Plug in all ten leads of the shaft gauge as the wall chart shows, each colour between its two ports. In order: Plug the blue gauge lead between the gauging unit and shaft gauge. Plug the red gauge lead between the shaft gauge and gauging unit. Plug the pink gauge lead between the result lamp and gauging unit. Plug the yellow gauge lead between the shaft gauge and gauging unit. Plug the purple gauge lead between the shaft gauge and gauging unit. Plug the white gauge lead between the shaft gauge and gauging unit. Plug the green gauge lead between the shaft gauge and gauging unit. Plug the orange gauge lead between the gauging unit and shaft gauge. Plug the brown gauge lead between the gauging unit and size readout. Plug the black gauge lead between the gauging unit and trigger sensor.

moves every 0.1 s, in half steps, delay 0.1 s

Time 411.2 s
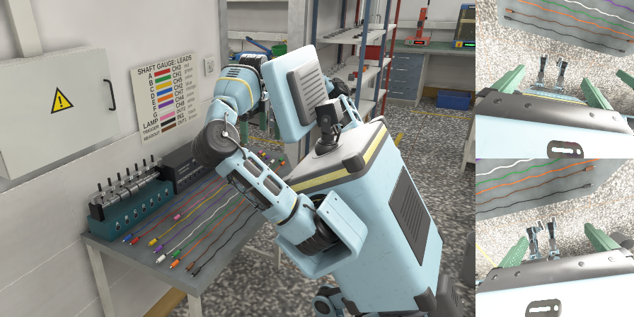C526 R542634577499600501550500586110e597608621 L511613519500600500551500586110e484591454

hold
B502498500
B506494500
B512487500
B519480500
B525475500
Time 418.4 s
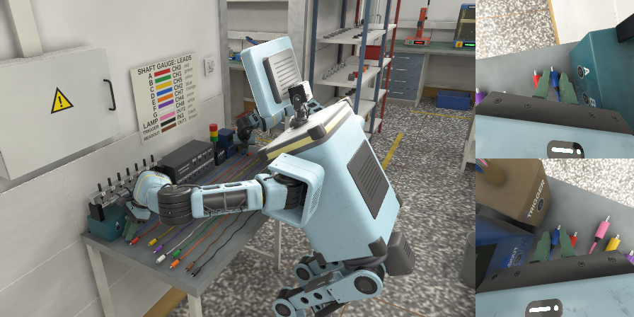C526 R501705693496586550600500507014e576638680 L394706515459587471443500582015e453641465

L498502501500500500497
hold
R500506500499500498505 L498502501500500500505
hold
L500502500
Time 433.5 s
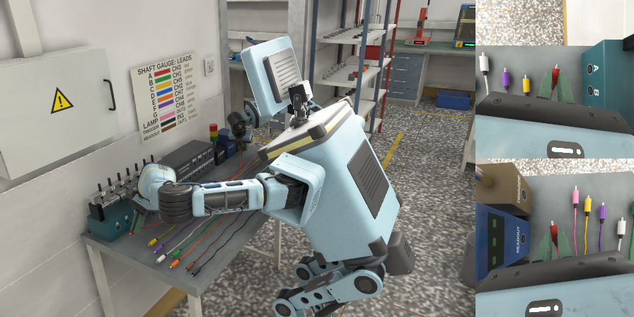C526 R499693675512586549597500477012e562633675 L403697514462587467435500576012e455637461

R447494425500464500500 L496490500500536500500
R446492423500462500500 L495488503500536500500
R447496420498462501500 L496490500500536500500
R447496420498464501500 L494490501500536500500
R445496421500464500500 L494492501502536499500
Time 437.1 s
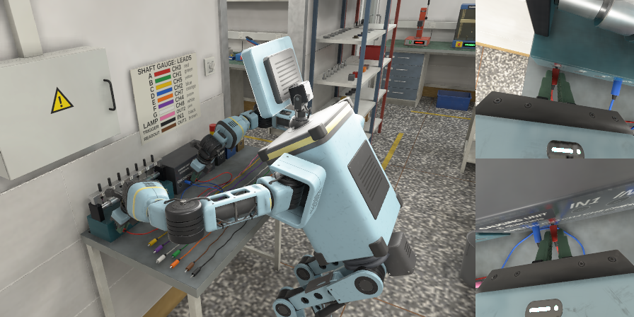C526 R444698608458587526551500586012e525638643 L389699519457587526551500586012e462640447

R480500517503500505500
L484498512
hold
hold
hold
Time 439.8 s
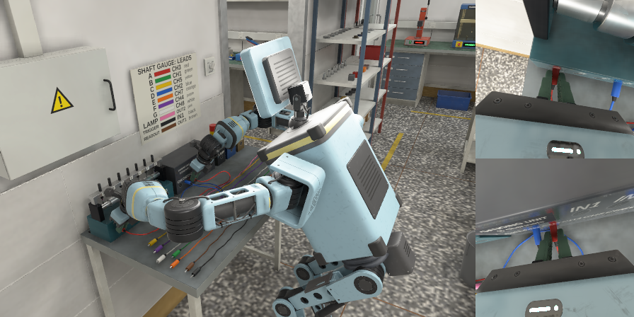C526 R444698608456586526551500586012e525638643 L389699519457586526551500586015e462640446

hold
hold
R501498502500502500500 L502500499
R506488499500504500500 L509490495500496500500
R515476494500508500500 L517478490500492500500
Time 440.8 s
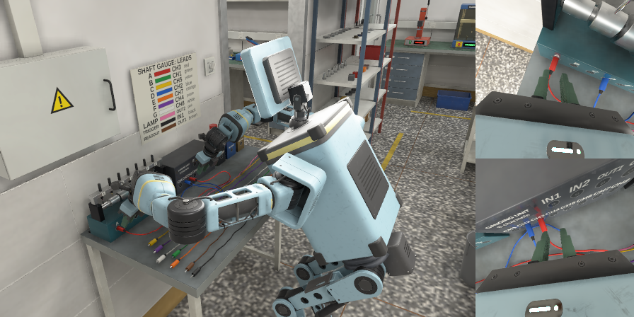C526 R457689613463586535570500572022e531631650 L398690518452586516531500595022e464637444

R563498577499538498500 L535494524500464500500
R560500579500538500500 L534496527500462500500
R560500579500536500500 L534498527500462500500e479480543
R561502580502536499500 L531498526500464500500
R560502579501538497500 L531498526500464500500
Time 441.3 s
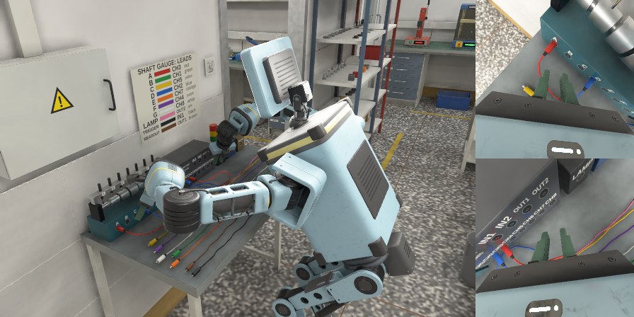C526 R474688634477587545590501544022e543630662 L407689524449586498497500600022e459633453

R559502577499538498500e549496536 L530502529501462497500
R560500579500536500500 L530502529502462499500
R561500578502536499500 L530502529500464500500
R560500576502538499500 L532502528500464500500
R560502576500538500500 L532504528500464500500
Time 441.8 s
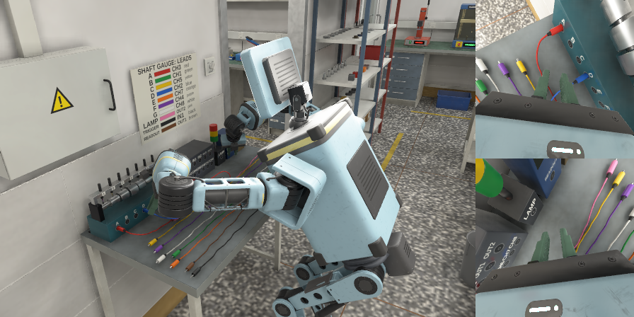C526 R491688655495587550599500511022e557630672 L416689532453586482463500593022e453632468

R560504576500536500500 L532504528500464500500
R562504575502536499500 L533504529500464500500
R562506575502536499500e554504522 L534506527500464500500e492492558
R564506574500538500500e555504519 L534508527500464500500e493496552
R563508572500538500500e554506517 L534508527500464500500e496494553
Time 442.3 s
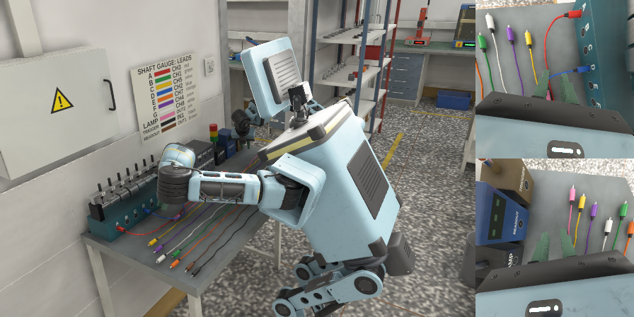C526 R507689675512587549597500476022e572632678 L425690539462586467434500575022e451631482

R562510570501534497500 L536510526499464498500e500484556
R556508565502532499500 L533506525500466500500e503478549
R544506548500526500500 L524506518500474500500e504482535
R529502530500516500500 L516504512500484500500e503488521
R513504514 L507506505e502494511
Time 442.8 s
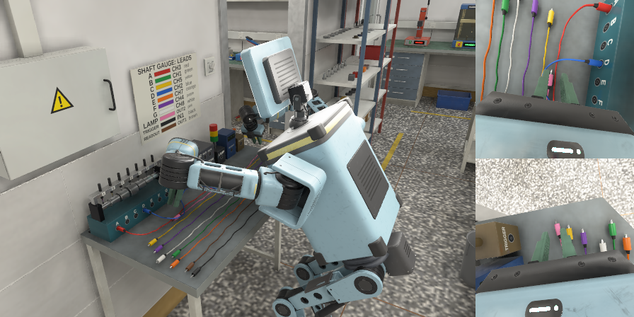C526 R522692691525587543586500449022e583635681 L433693545473586457415500553022e451627494

R503506505500502500500 L501508502
R500506500 L500506500
R499504498 L500504500
hold
hold
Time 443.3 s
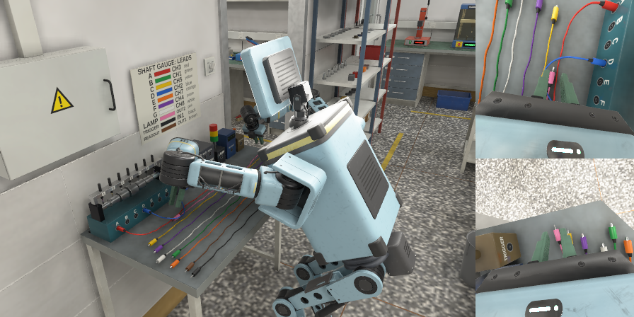C526 R523693692526587542585500448022e583635681 L434694546474586457415500552022e451627494

hold
R498510501500496500500 L500510500
R497520499500494500500 L503520501
R499534498500490500500 L505532501
R497542499500488500500 L505540501
R497540499500490500500 L504540502
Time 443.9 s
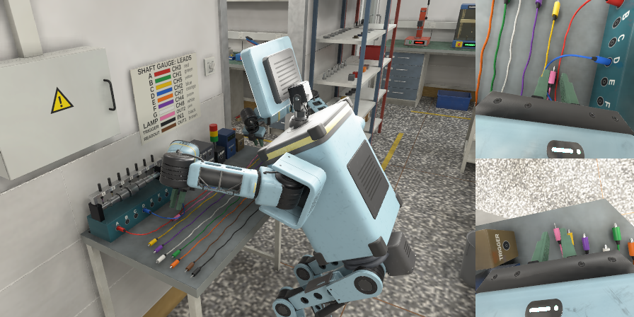C526 R522698692524587544588500453022e583638682 L434699546474586457414500552022e450631495

R497532499 L501532502
R500524500 L500524500
R500518500 L500518500
R502510499 L501510502
hold
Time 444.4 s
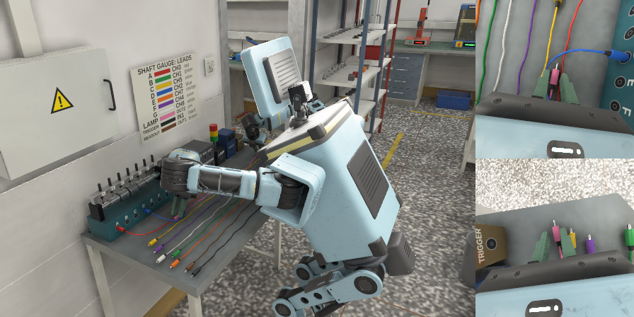C526 R522705692522587545590500456022e583640682 L435706546474587457414500552022e450634497

hold
R500500500500500500495 L500500500500500500495
hold
hold
hold
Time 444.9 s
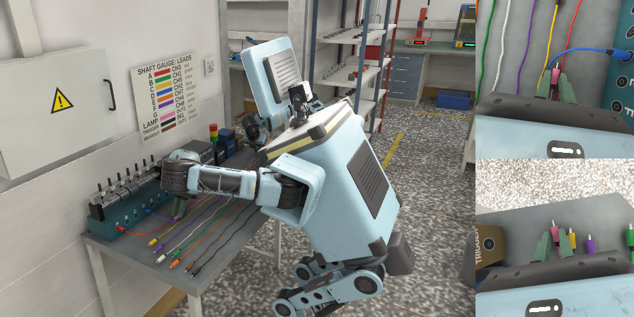C526 R522705692522587545590500456017e583640682 L435706546474587457414500552017e450634497

hold
R500504500 L500502500
R500508500 L500504500
R500508500 L500504500
hold
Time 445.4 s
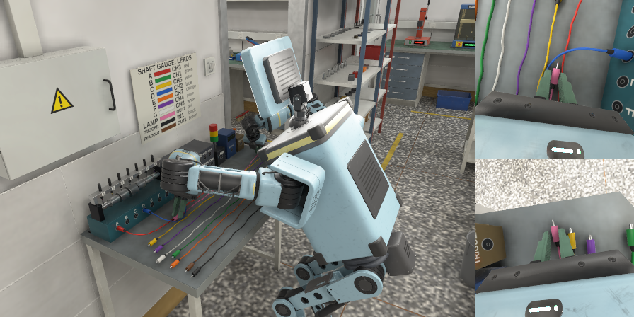C526 R522706692522587544590500456017e583641682 L435707546474587457414500552017e450634497

hold
R500500500500500500483 L500502500500500500483
hold
hold
hold
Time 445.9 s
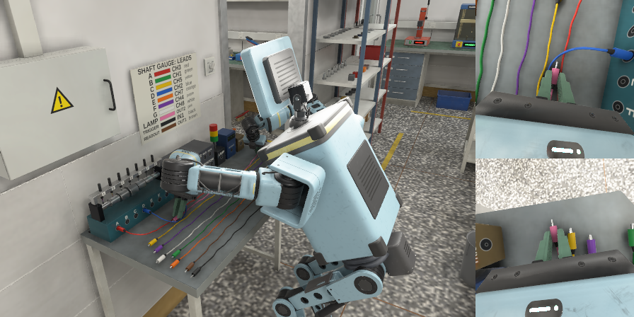C526 R522707692522587544590500456012e583641682 L435707546474586457414500552013e450634497

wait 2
R496486498500494500500 L502486503500506500500
R493472492500488500500 L505468509500512500500
R487456486501480502500 L507446519502520499500
R480452482502474503500 L511428531502526499500
R472460479501468506500 L517418546501528502500
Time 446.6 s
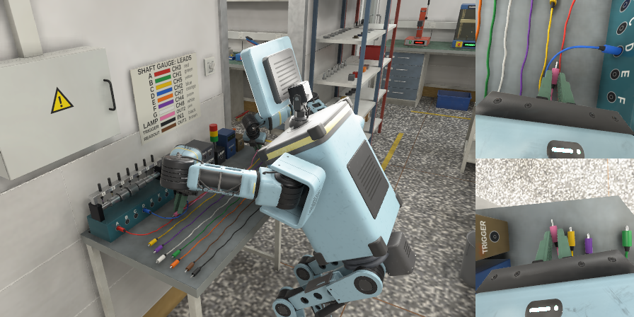C526 R520700690516587547594501466012e584638682 L436699549470587461421500561013e451629497

R468476477501466509500 L521416560501528502500e515450530
R466486478502466511500e509488499 L523426572501532502500
R466488478503466512500 L527440579502536503500
R465490476500464512500 L530464584504536502500
R465492476498464513500 L532482588504536502500
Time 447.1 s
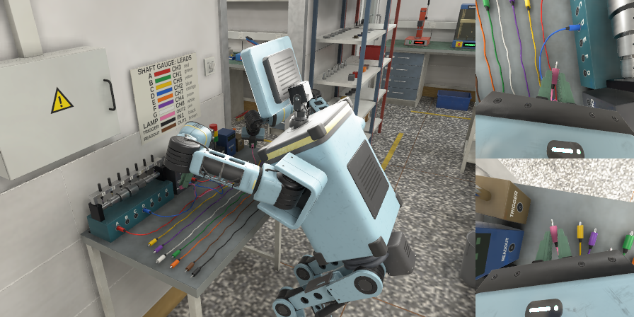C526 R511694683493586551599510497012e587635682 L443679567457586473443497582013e455619508

R468492477498466513500 L533492589504538502500
R471492478497466511500 L535494588505538501500
R470492476497464511500 L535496588505538501500
R470492476497464511500 L535496588505538501500
R472494475495466512500 L535496588504538500500e523496547
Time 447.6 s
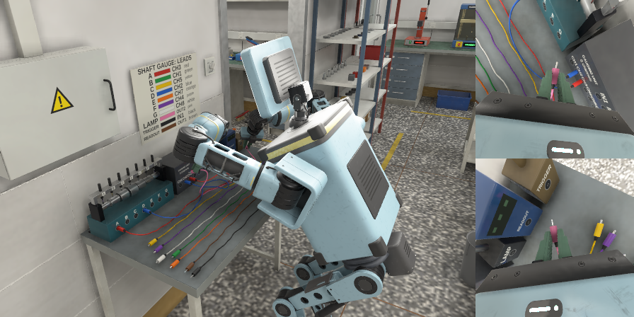C526 R502692676466585541592522533012e591637682 L453677594450586495478493597013e460619523

R472494475495466512500 L537496587504538500500
R472494475494466510500 L537494587504538500500
R473494474493464511500 L538496589504538500500
R472496472492464509500e512502497 L538496589504538500500
R472500472492466509500e509498499 L540496588504538500500
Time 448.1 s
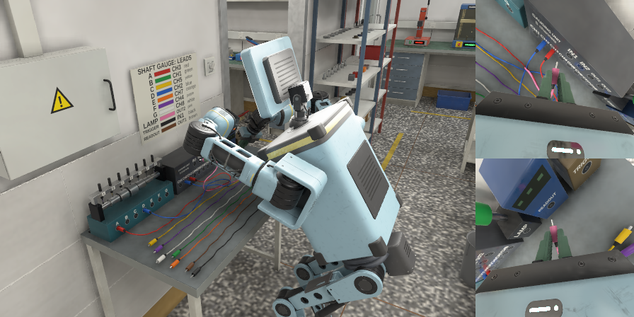C526 R494690669447582522574533559012e596638683 L463676618452586516514490599013e467620536

R471506470492466509500 L535502584504538500500
R470512469492466507500 L531510577506538499500
R470524469494470506500 L525526562504534500500
R473532469494474506500 L517540546502530499500
R479534475495480503500 L508538530502524499500
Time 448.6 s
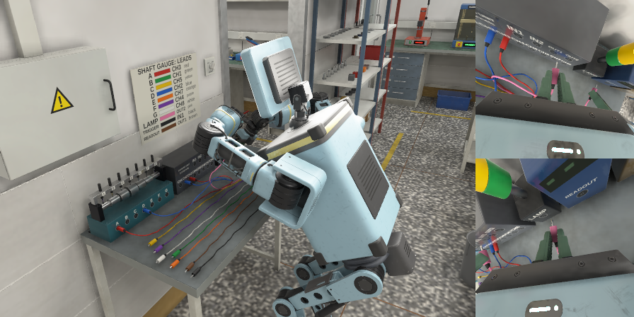C526 R487694662439579501554540574012e593640683 L471680635460586532542487590013e471626544

R483524482497486502500 L504526519502516499500
R489512493 L499512510
R493504500 L496504505500502500500
R495500503 L495500503
R497500502
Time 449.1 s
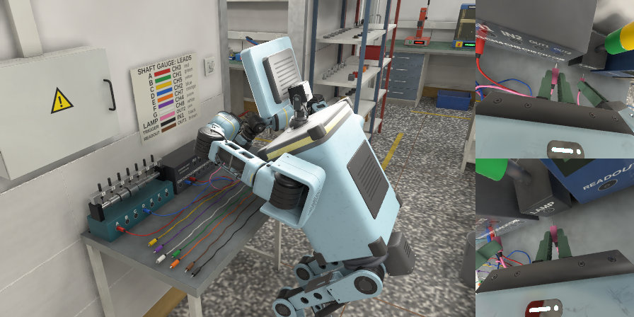C526 R484698659438578494547543578012e590642683 L471685639463586536551486585013e471629545

L498500501
hold
hold
R492502502 L495502503
R484502505 L489504509
R482502506 L487504510
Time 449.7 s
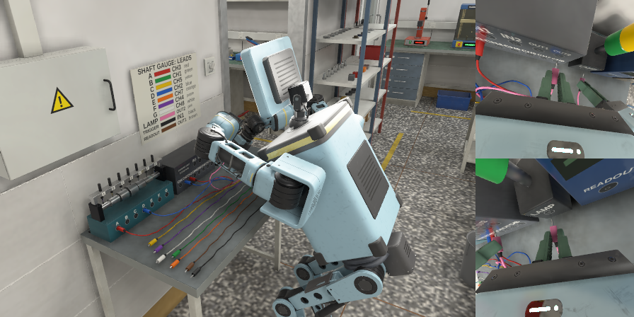C526 R482698659438578495547542578012e588642682 L470685640463586536551486585013e472630545

R483500507 L488502507
R486500508 L486500508501500502500
R484500509 L484500509
R481500511501500502500 L477500509501498502500
R477500516 L474500511502498503500
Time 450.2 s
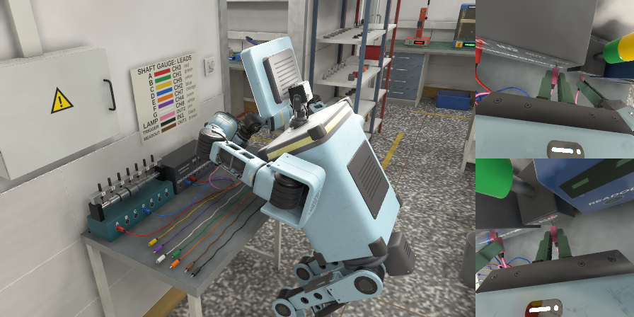C526 R478698662438578494547542578012e585642682 L466685642463586536551486585013e472631547

R475500517502502503500 L474500511
R473500518 L469500511
R473500518 L469500511505498504500
hold
hold
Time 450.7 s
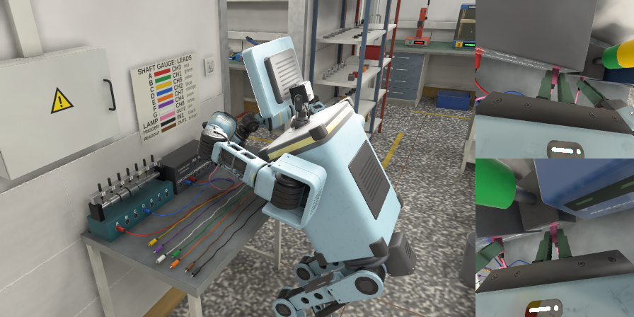C526 R477698662439579494547542578012e583642682 L465685643463586537552486585013e473632547

R485500511e497494499 L482500506502498503500
R491500505502502503500 L490500503501498502500
R498500501501500502500 L497500499
R503500498 L502500496500498500500
L502500496
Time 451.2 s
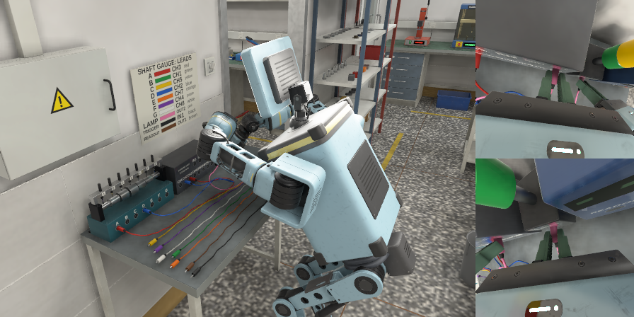C526 R477698662438579494547542578012e584641682 L465685643463585537551486585013e472631547

R502500496500500500500 L502500496
hold
hold
R502500499500500500500 L502500499500500500500
hold
hold
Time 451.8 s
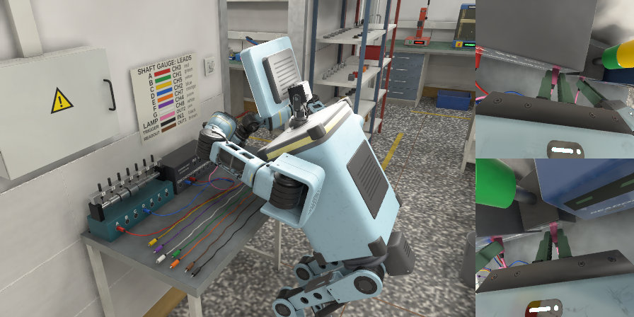C526 R477698662438578495547542578012e584642682 L465685643463585537551486585013e472631547

hold
R500500500 L500500500500500500500
hold
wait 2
R500500500500500500510 L500500500500500500510
hold
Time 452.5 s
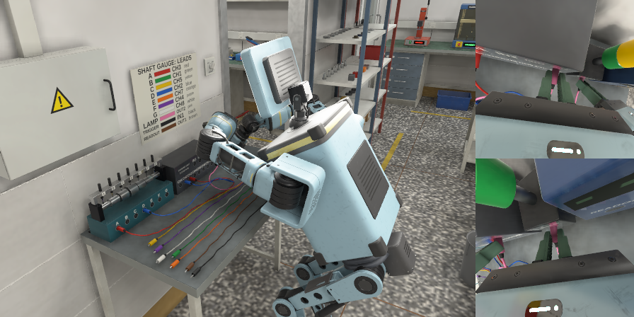C526 R477698662438578495547542578013e584642682 L465685643463585537551486585013e472631547

hold
hold
R503498501 L503496498
R512488500499504498500 L509486492499496498500
R523478500499510498500 L514474480499490498500
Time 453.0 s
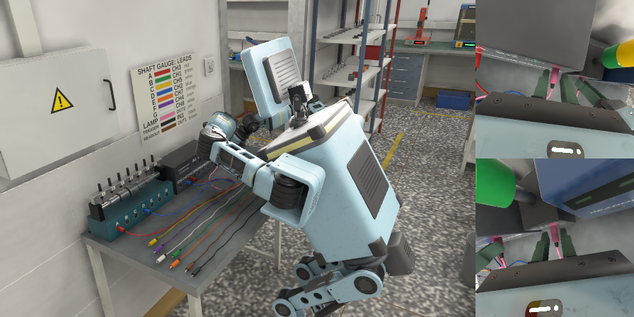C526 R478697662438579495548542577022e585641682 L466684642463586536550486585023e472630547

R534468506502518499500 L514462457498480501500
R539464512503526498500 L508456435498474501500
R540470516505530497500 L492466414498470501500
R536482518508532493500 L472484400497468499500
R531488521507534492500 L460500396496466500500
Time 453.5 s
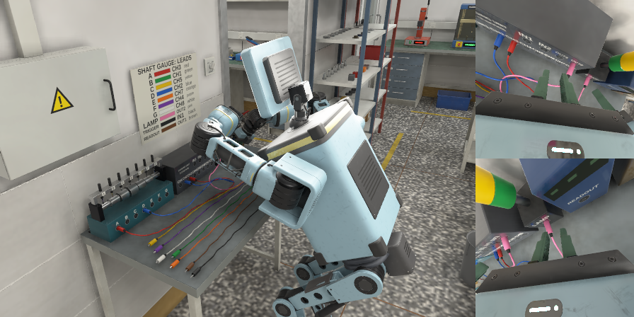C526 R488690666441580513566538565022e592638683 L465675624455586525529487595023e467622536

R531492521507536492500 L455508394496464500500
R533496520507534492500 L455510394496464500500
R533498520507534492500e492488498 L453510395496466500500
R533500518504534491500e492484498 L454512397496466500500
R533500518504534491500 L456512396496466498500
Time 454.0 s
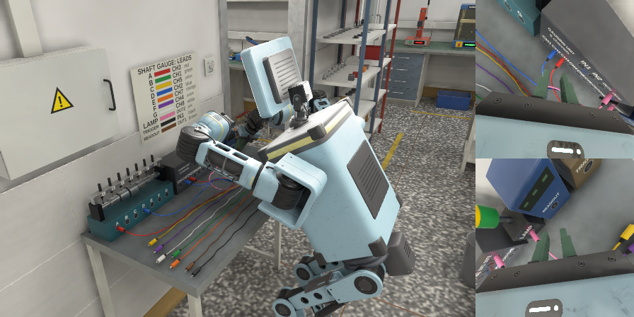C526 R496689671455583534586530542022e591636682 L453678596449586507497490599023e458620519

R534502519504534491500 L456510396496466498500e480494430
R533502518504534491500 L456510396496466500500
R535502517503534489500 L457510398496466500500
R535504517503534489500 L457512398496466498500
R535504517503534489500 L457510398496466498500
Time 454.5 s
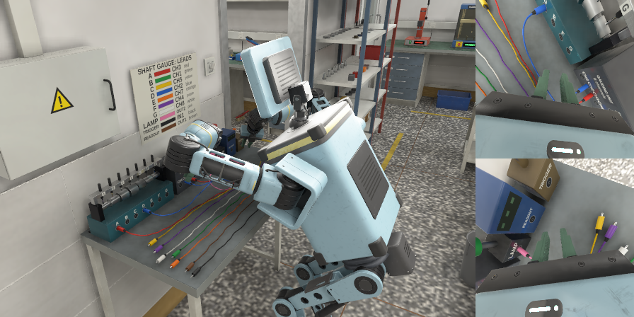C526 R507690677478585548598519510022e588634682 L440681565452587487463493593023e453620499

R535504517500534488500 L459512397495466499500
R535504517498534489500 L461514398496466500500
R536504514498534489500 L462518399497466499500e501508430
R536504514499534491500 L462520399496466498500
R536504514498534489500 L463522401496468498500
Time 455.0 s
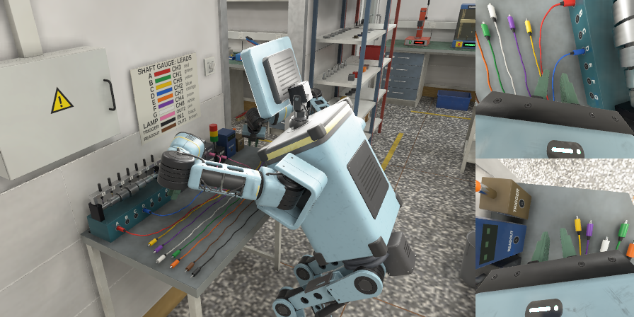C526 R516690680500586551598511481022e586634682 L430685540459587472438496579023e453623480

R536504514498534489500 L463526401496468498500
R535502512498534489503 L463526401499468498500
R534502510497532490500e497498499 L465526405499468498500
R528504509496528493500e500498500 L469524414497470499500
R521504509497520495500e500500500 L478516439497480499500
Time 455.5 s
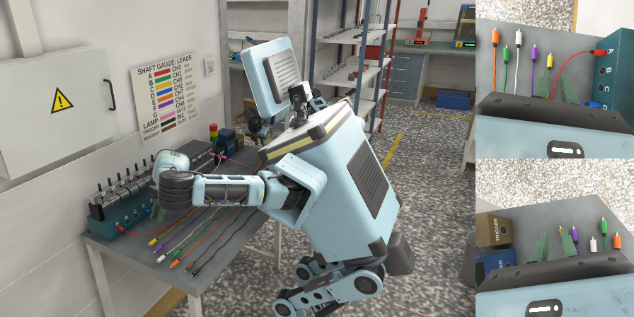C526 R524691683522587545588502453025e585634681 L420691514471587460418499557023e455629463

R515504505498514497500 L488510463499488498500
R506504503 L494508482
R503506501 L497508495500498500500
R500506500 L500506500
L501504502
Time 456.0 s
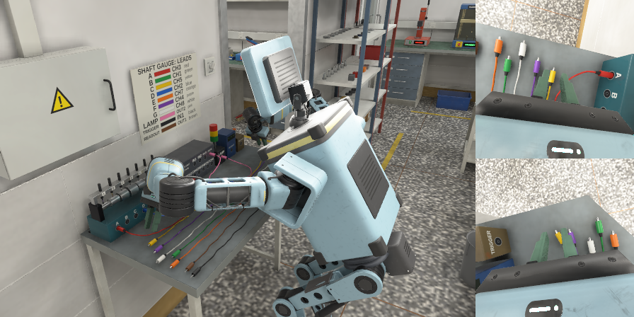C526 R526693684526587542585500447025e585635682 L418694509474587458415500552023e456631460

hold
hold
R500502500
R499504498500496500500 L500506500
R498508497500490500500 L500514500
R499514494500480500500 L500528500
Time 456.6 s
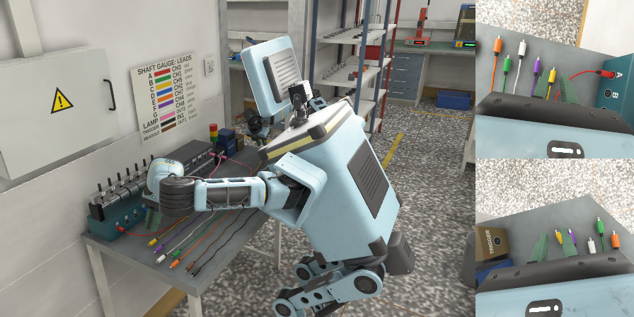C526 R526693684525587543586500449025e585635682 L419695509474587458415500552023e456631460

R499522494499472498500 L500538500
R498526492500468500500 L500538500
R497528490500468500500 L500534500
R498528492500474500500 L500526500
R497530495500482500500 L502522499
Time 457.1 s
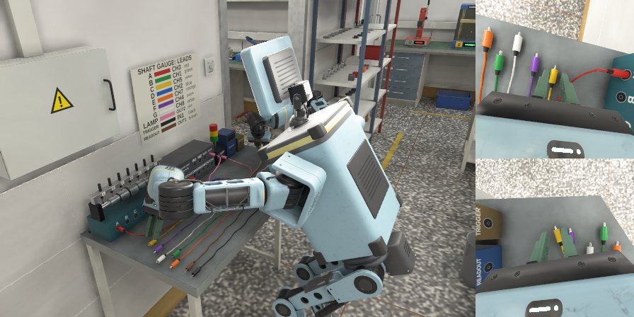C526 R526700682513587548596500473025e589638682 L419704509474587458415500552023e455635462

R499528498500490500500 L500518500
R500524500 L500516500
R500514500
hold
hold
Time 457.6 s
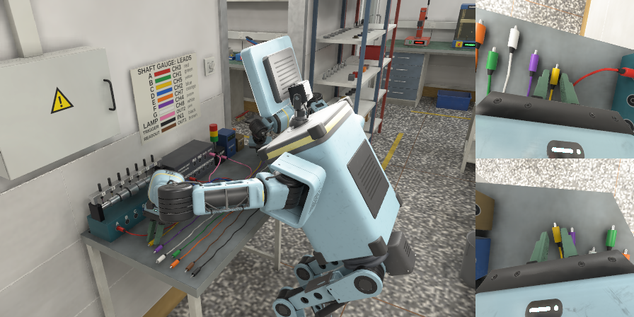C526 R525705682510586549598500479025e589640682 L419708509474587458415500552023e454637462

R500498500500500500492 L500500500500500500477
hold
R500500500
hold
hold
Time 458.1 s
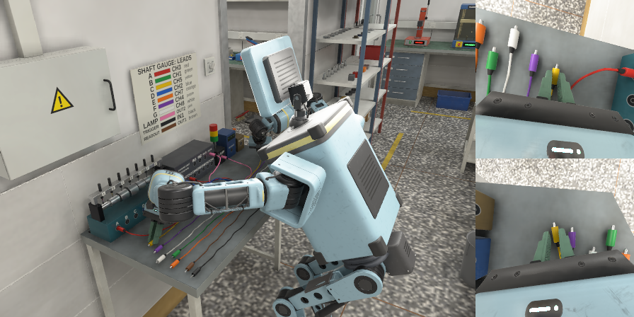C526 R525705682510586549598500479017e589640682 L419708509474587458415500552012e454637462

R497500499
R494500501
R496504500
R498510501
R500508500e497496499 Le499500498
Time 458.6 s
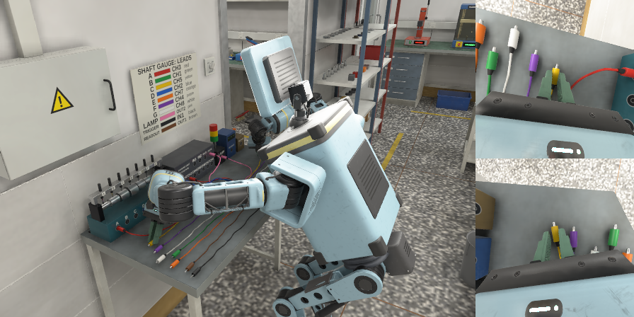C526 R524706682510587549598500479017e588640682 L419708509474587458415500552012e454637462

hold
R500500500
hold
R500500500500500500483
hold
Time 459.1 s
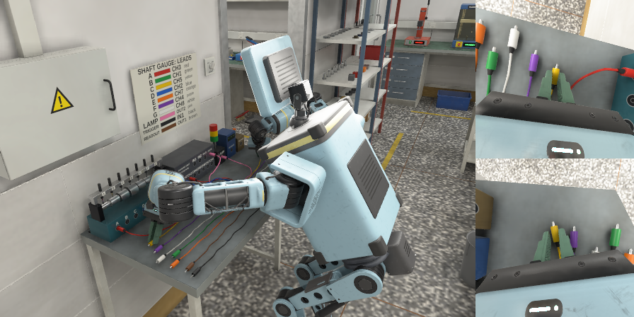C526 R524707682510587549598500479013e587640682 L419708509474587458415500552012e454637462

hold
hold
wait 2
R499488498500496500500e500498500 L502486503500504500500e501488502
R496474493500492500500e502490499 L503472510500510500500
R493454483500488500500 L502460515500520500500
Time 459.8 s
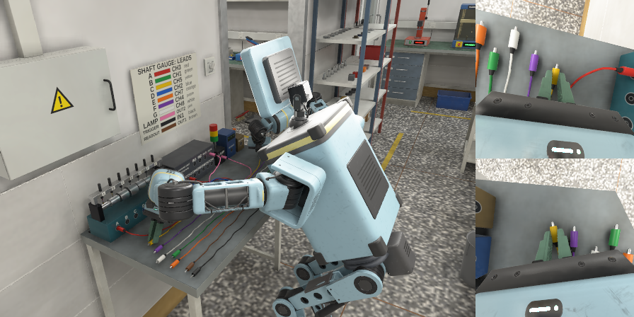C526 R524704681509586549598500482012e588639682 L419705510472587458417500555012e455634462

R484438477498482501500 L498458517500528500500
R468436465499476498500 L497470515500532500500
R452436456500472500500 L494476517500536500500
R438446446500470500500 L489484518500536500500
R434458439500470500500e443470485 L489488518500536500500
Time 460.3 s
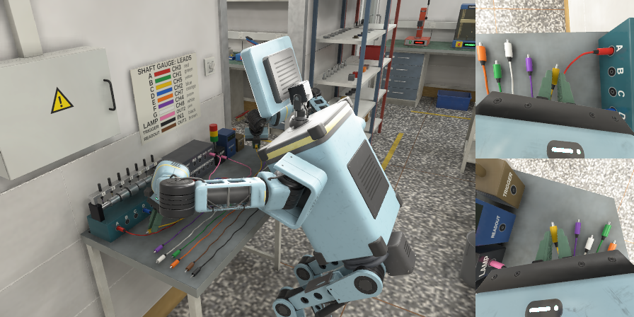C526 R512687669496587550600500508012e582632681 L417697515460587470440500580012e456631459

R429474433500468500500e436474482 L489488518500536500500
R428486431498466501500e433480476 L491490517500538500500
R427492429498466501500 L491492517500538500500
R427494429498466501500 L491492517500536500500
R427496429500466500500 L491492517502536499500
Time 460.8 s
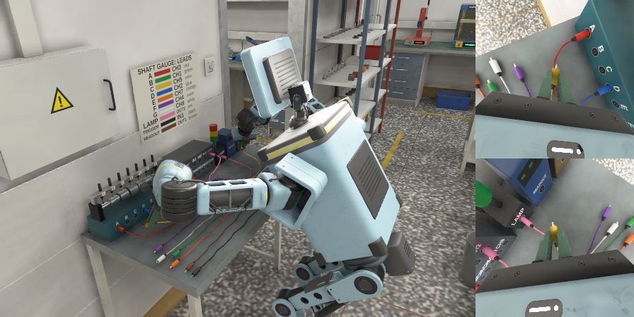C526 R495683652483587547594500535012e564627674 L415694519452586483467500595012e458631455

R427496427500466500500 L491492517502536499500
R427496427498466501500 L491494517500536500500
R428496428498466501500e444494463 L491494517500536500500e508496486
R428494428501466502500e444492459 L492496518500536500500
R428494428501466502500e449496460 L491496517500536500500
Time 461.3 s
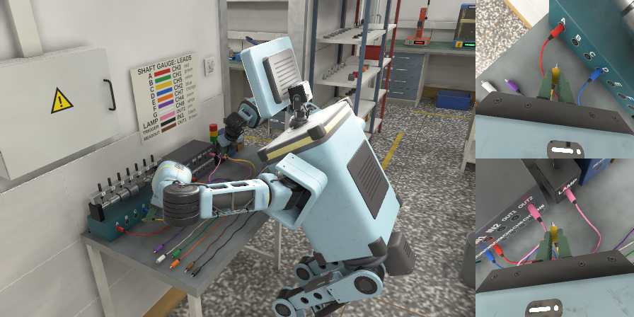C526 R475682633469587539578499563012e547626664 L413692524450587500501500600012e461631450

R433506433498466501500 L491498517500536500500
R441516442498468501500 L490498519502538499500
R456532461500474500500 L490502519502538499500
R472546475500480500500 L490508519500536500500
R481552488499484503500 L490520519500534500500
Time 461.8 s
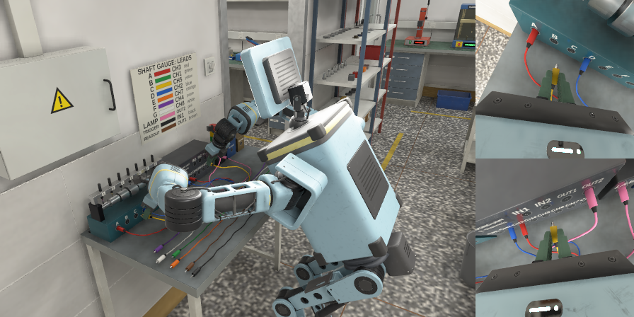C526 R461688619460587530559499581012e537630656 L410693529453587518535500594012e462633448

R489552493498488501500 L489532520500530500500
R493542495500490500500 L490532515501522502500
R494530497500492500500 L493524511501514502500e494500510
R493516500 L495512507500506500500e494498510
R493506504 L494502506e497496506
